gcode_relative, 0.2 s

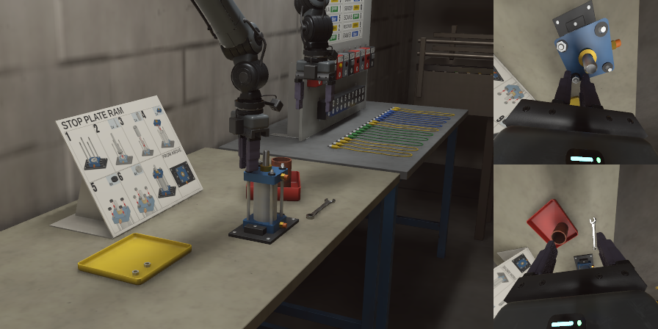R 304 -311 255, 0 0 -100, -100 0 0, 76. L 334 28 166, 0 0 -100, -85 52 0, 20. Base. Camera -311 1336 564, 43 -86 -26, -89 -45 1

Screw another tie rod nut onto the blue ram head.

T2 G91 G1 X0.2 Y0.0 Z0.3 A0.0 B0.2 C24.3 S20.3
